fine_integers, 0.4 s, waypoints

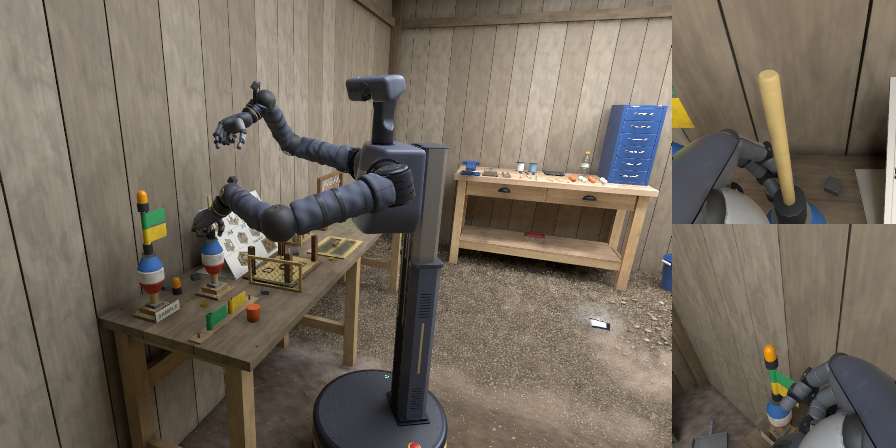R 539 -56 1295, 5 64 -77, 100 -8 0, 33, tips 15 14 124, 15 79 125, 7 44 74, -10 40 66, -21 39 60. L 617 -89 990, -6 -49 -87, -99 12 1, 38, tips 15 -20 124, 24 -73 125, 6 -73 125, -10 -41 63, -22 -39 58. Base. Camera 376 1264 1428, -14 -95 -29, -99 14 2
53942,-5567,129489,-19018,-17437,-6892,3293,1488,1359,12412,1525,7925,12540,650,4379,7418,-970,4008,6623,-2113,3883,5966,61691,-8926,99003,18048,-20246,4724,3812,1458,-2016,12393,2403,-7318,12548,603,-7337,12496,-975,-4064,6280,-2167,-3893,5774,0,0,0

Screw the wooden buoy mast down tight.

53937,-5566,129521,-19016,-17438,-6895,3289,1428,1417,12411,1527,7944,12542,652,4389,7398,-974,4014,6593,-2090,3877,5970,61670,-9010,99186,24036,-14359,6387,3818,1473,-1947,12395,2401,-7324,12546,607,-7344,12492,-973,-4059,6551,-2058,-3875,5921,1,-1,0
